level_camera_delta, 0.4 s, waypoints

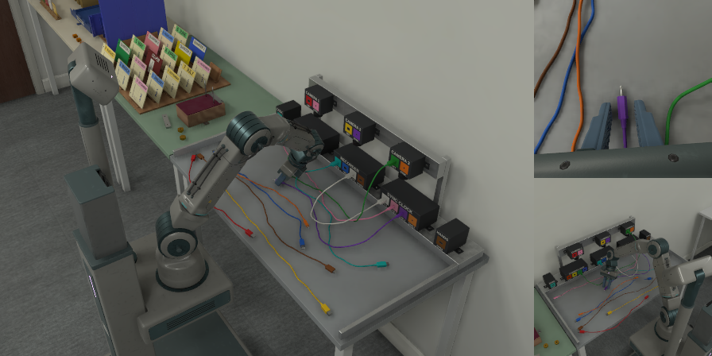R 23 1264 1608, -43 87 26, 53 1 85, 25. Base. Camera 1279, -1 62 79, 100 2 0

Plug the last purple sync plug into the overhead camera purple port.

R499503500500500500475 B500500500
